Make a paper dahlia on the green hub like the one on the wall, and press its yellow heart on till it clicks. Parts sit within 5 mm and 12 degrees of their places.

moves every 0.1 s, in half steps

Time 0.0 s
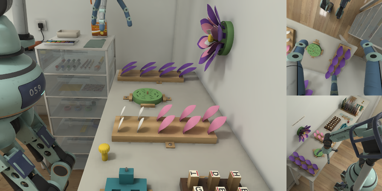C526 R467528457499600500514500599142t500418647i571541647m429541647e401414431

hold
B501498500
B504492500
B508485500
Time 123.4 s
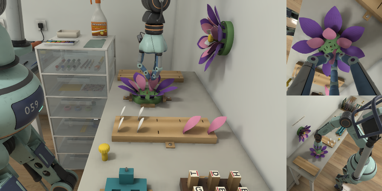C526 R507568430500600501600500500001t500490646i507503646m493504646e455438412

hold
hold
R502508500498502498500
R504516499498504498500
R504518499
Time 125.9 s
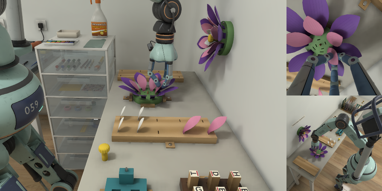C526 R517575429500600499600500499003t500489646i507505647m493505647e462446414

Rt500496500i503502500m497502500
Rt500491500i508504500m492504500
Rt500488500i511506500m489505500
Rt500493500
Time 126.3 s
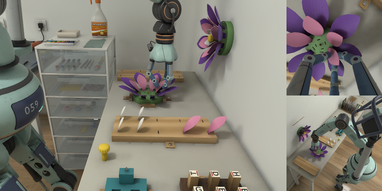C526 R517576429500600499600500499018t500481646i513508647m487508647e462446414

Ri506503500
hold
Ri501500500
hold
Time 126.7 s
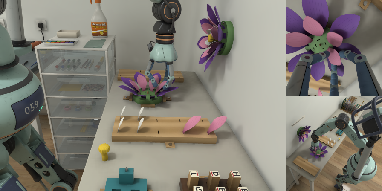C526 R517576429500600499600500499028t500478646i519511647m481511647e462446414

R500498500
hold
R502498500
R506492501
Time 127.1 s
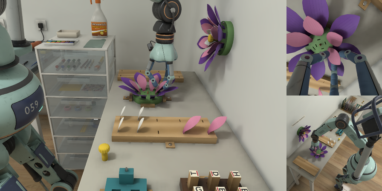C526 R517575429500600499600500499028t500478646i519511647m481511647e462446414

R516480500
R522468499
R514460500
R507458493t500498500i502501500m498501500
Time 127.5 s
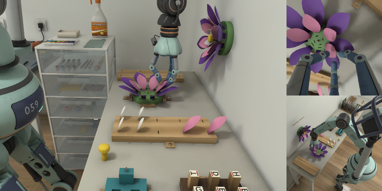C526 R520569429500600499600500499028t500478646i519511647m481511647e461444413

R506468473
R513476448
R519486419
R523492398
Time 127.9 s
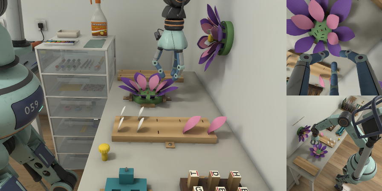C526 R524563416500600499600500499032t500476646i521512647m479512647e460442405

R525496388502500500500
R525500388
R525502386
R525500388
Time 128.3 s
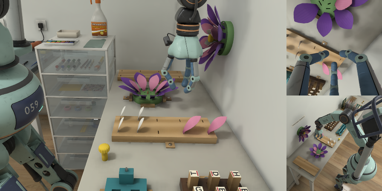C526 R529563394500600501600500499032t500476646i521512647m479512647e462444396

R524500392
R521504402498498500500
R518508421
R513516448
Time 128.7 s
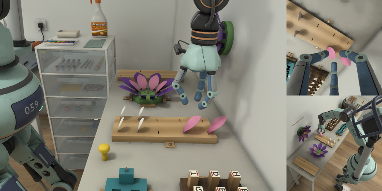C526 R533564373500600500600500500032t500476646i521512647m479512647e465449386

R507524475500500498500
R501526496
hold
hold
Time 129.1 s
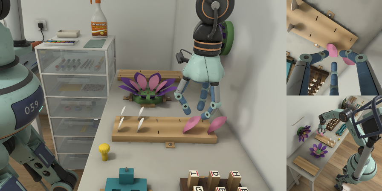C526 R534568370500600501600500500032t500476646i521512647m479512647e466452384

R500500500
hold
hold
R498512500
R498522498498500502500
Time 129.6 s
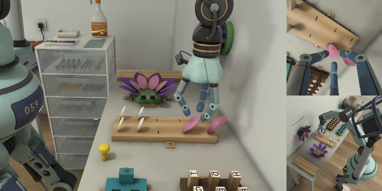C526 R534570370500600500600500500032t500476646i521512647m479512647e467452384

R500526498
R500524500t500504500i496497500m505498500
R500520502
R500516500t500504500i496497500m505497500
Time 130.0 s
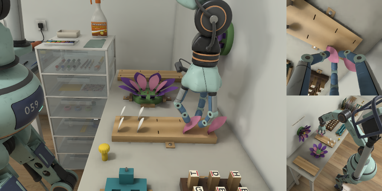C526 R534575370499600500600501500025t500479646i518510647m483510647e469456384

R500508500t500504500i495498500m505497500
R500504500t500504500i495498500m505497500
Rt500504500i495498500m505497500
R500502500t500504501i495497500m505497500
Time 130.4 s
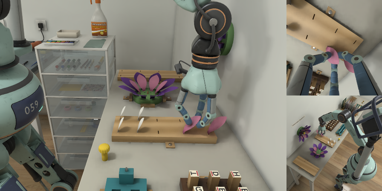C526 R534576370500600500600500500014t500484646i513508647m488507647e469456384

Rt500504501i495497500m505497500
Rt500505500i495497500m505497500
Rt500506499i495497499m505497499
Rt500502499i499499499m502499499
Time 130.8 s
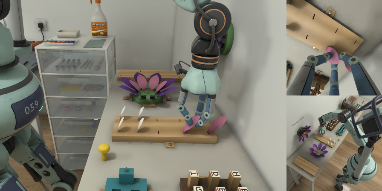C526 R534576370500600500600500500005t500487648i508505647m493505647e469456384

Rt500504498i496497497m504497497
hold
R502498500
R502494500i498498499m502498499
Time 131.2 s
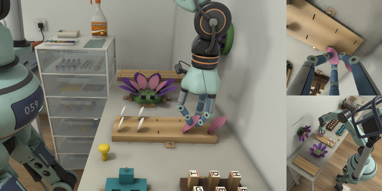C526 R534576369499600500600501500004t500487647i508505646m493504646e469456384

R502492500
R500488500
R500472500
R500454500
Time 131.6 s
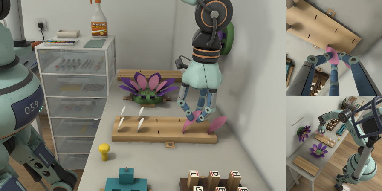C526 R534569369500600500600500500002t500489646i508504646m493504646e467453384

R500442502
R497438506500502500500i497499498m503498498
R489450522500512500500
R479464541502522500500t500502499
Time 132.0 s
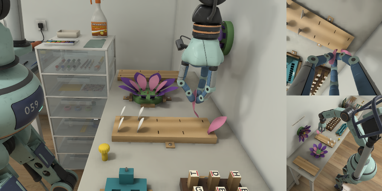C526 R532559373500600500600500493001t500489646i507504646m494503646e463447386

R468478565502534500500i497499499
R459486584500544500500
R452494597500550502500
R449498602502554502500
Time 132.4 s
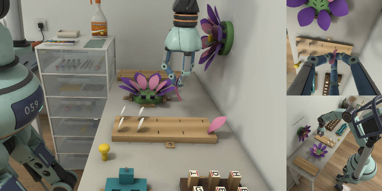C526 R522556394500600500590500456001t500490646i507504646m494503646e455437396

R451500601502554500500
R451500603502554500500
R451502599502554500500
R452504595502552500500
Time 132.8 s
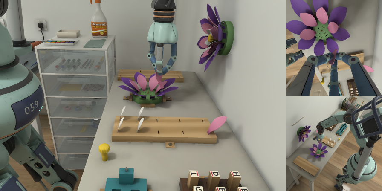C526 R512556414501600500568499427001t500490646i507504646m494503646e450433403

R460510582502544500500
R468520565502534502500
R483532537502520502500
R492542515502510500500
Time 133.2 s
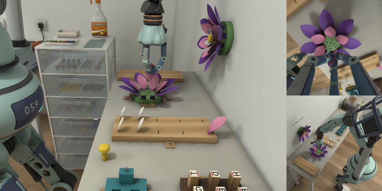C526 R506562426501600500551500414001t500490646i507504646m494503646e450433410

R499542504
R500534502
R502520500
hold
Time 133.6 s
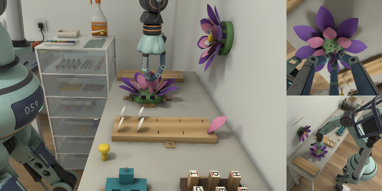C526 R506568426501600501550500414001t500490646i507504646m494503646e454437411

hold
hold
hold
R500512500
R498520500498498500500
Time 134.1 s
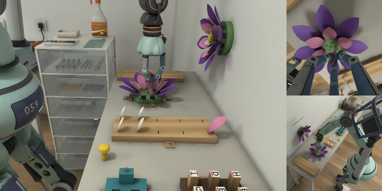C526 R506570426501600500551500414001t500490646i507504646m494503646e454437411

R500518500
R502512498
R503506492
R508500485
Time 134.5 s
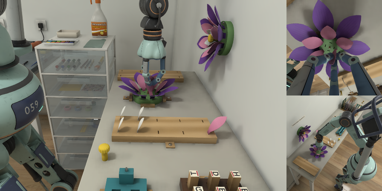C526 R507572425501600500551500414001t500490646i507504646m494503646e456439411

R510498483
R510500481
R510502483
R512504482
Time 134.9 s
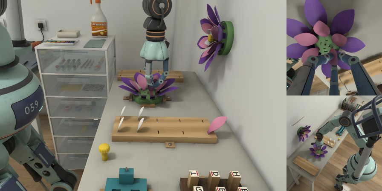C526 R509572421501600500551500414001t500489646i507504646m493504646e457440409

R512506482
R510508483
R505510489
R501512496
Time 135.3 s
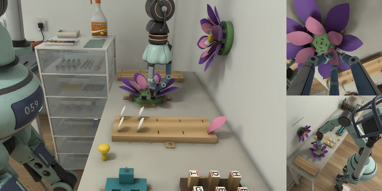C526 R511574418501600500551500414002t500489646i507505646m493504646e459441408

R500512500
R500512500
R500508500
hold
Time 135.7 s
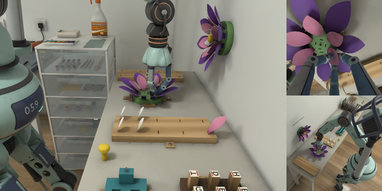C526 R511576418501600500551500414002t500489646i507505646m493504646e460442408

hold
Rt500501500i498498499
Ri499499500m501499500
Rt500499500i501501500m499501500
Rt500497500i503502500m497502500
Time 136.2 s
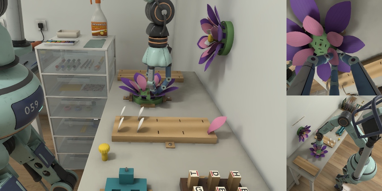C526 R511576418501600500551500414003t500489646i507505647m493505647e460442408

Rt500494500i505502500m495502500
Rt500487500i511506500m488506500
Rt500491500i509505500m490505500
Rt500496500
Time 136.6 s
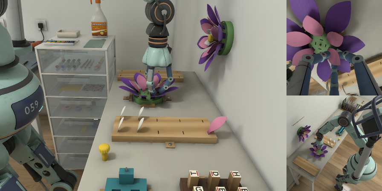C526 R511576418501600500551500414024t500478646i516510646m484509647e460442408

Ri503501500
hold
hold
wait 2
R500498500
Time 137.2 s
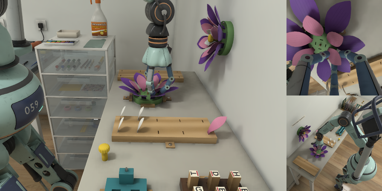C526 R511576418501600500551500414028t500478646i519511646m481511647e460442408

R502496498
R507484489
R512470480
R508460485
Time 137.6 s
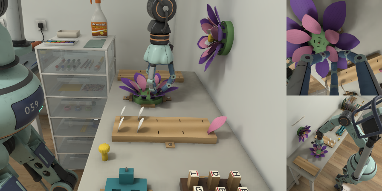C526 R512572416501600500551500414028t500478646i519511646m481511647e458441406

R507458489500498500500t500498500i502501500m498501500
R516464482500490500500
R528474466500478500500
R547484445498464500500
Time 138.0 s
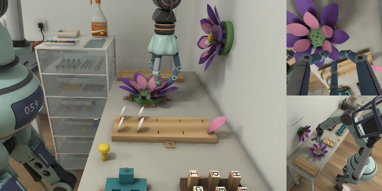C526 R516564411501600500558500419031t500476646i520512646m479512647e456438403

R563490427498454500500
R570496418500448502500
R573500414500444500500
R573500412498442498500
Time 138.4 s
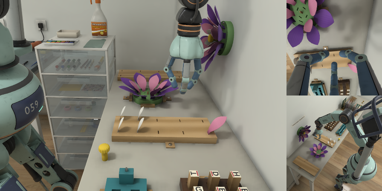C526 R531563394500600501585500447032t500476646i521512647m479512647e463445396

R575500411498442500500
R572502416498444500500
R565504425498450498500
R552506439498460498500
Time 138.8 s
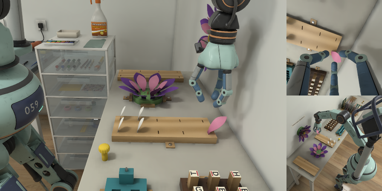C526 R546563375500600500599500486032t500476646i521512647m479512647e471458387

R537512457500472498500
R519520477500484498500
R507528493
R502518500
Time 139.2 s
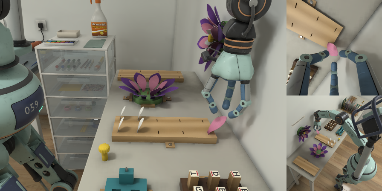C526 R551567369500600500600500499032t500476646i521512647m479512647e475466384

hold
R498500500500500500500
hold
hold
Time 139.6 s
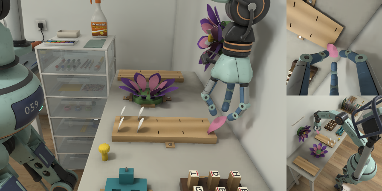C526 R551568369500600500600500499032t500476646i521512647m479512647e475466384

hold
R500510500
R500520500
R500526500
